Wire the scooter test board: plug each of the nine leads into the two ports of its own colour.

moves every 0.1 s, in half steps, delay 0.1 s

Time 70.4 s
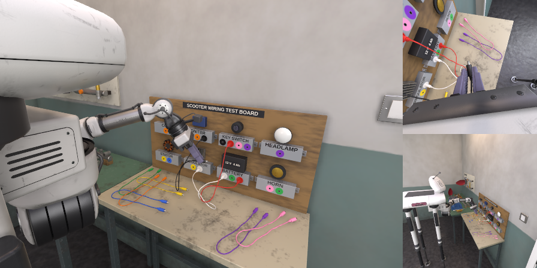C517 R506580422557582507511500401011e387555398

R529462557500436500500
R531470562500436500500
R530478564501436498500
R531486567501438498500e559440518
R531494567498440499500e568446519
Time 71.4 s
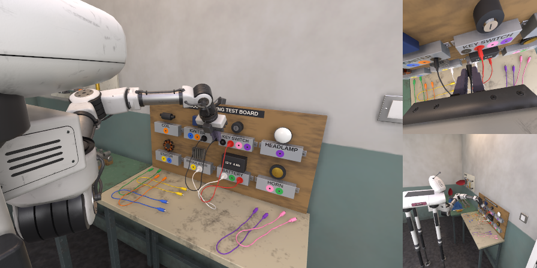C517 R521573454529582550587499450011e414531407

R504502509500496500500
R501502503
hold
hold
hold
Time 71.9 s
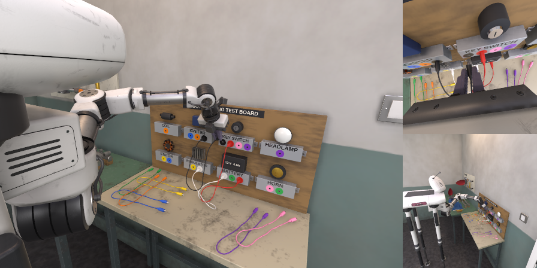C517 R522573456527582551588500453011e417531408

R501512503
R503524506502502501500
R506532510
R506532510
R506524513e507508504
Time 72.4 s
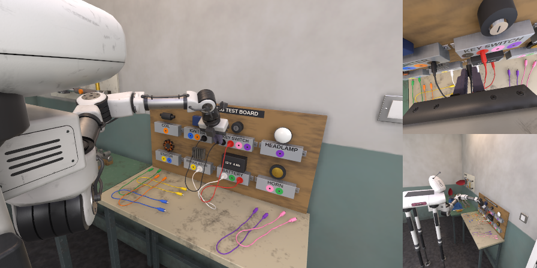C517 R523580458527582551588500452011e418535409

R510512515
R510504515
R507500516
R507498516
R510498515
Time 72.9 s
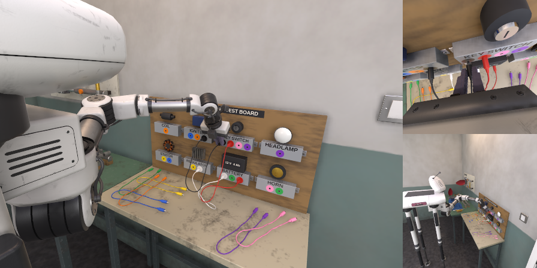C517 R525581461527582551588500452011e420536410

R509500517501500498500
R509500519
hold
R506500513
hold
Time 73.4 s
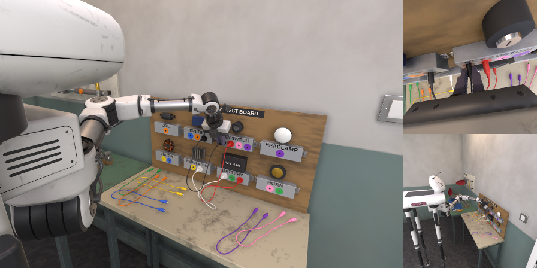C517 R527581463527582550588500452011e423537411

hold
R502500504503500499500
R499500497
R499500497500502500500
hold
hold
